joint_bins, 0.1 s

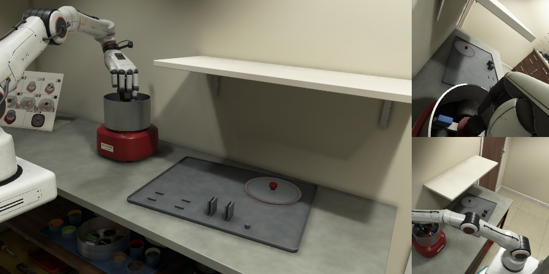R joints -25 57 41 -79 134 78, 710 169 1042, 1 -2 -100, -26 -96 1, 31, tips 18 30 176, 21 103 178, 9 63 98, -14 58 87, -31 56 79. Torso joints 569. Base. Camera -279 -826 1355, 81 49 -32, 54 -84 5

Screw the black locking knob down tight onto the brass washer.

128 128 128 128 128 128 58 128 128 128 128 128 128 128 128 128 128 128 129 128 128 129 128 128 128 128
